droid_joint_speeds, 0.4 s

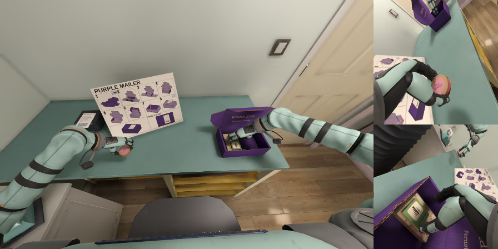R joints 37 74 -54 101 124 -55 -64, 417 -280 89, 21 0 -98, -3 100 0, 63, tips 12 1 105, 17 77 106, 3 77 105. L joints 5 53 -9 123 91 -82 -2, 367 259 117, 7 5 -100, -53 85 0, 40, tips 12 -11 104, 17 -64 105, 4 -63 105. Torso joints 347. Base. Head -3 49. Camera 88 -4 623, 63 -3 -77, -5 -100 0

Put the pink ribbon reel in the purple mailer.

[0.02, 0.11, 0.03, 0.13, 0.03, -0.02, 0.08, 0.21, 0.000, 0.000, 0.000, 0.000, 0.000, 0.000, 0.000, 0.000, 0.000, 0.00, 0.00, 0.00, 0.00, 0.00, 0.00, 0.00, 0.69, 0.002, 0.002, 0.001, 0.000, 0.000, 0.000, 0.000, 0.000, 0.000, 0.000, 0.000, 0.000, 0.000, 0.00, 0.00]
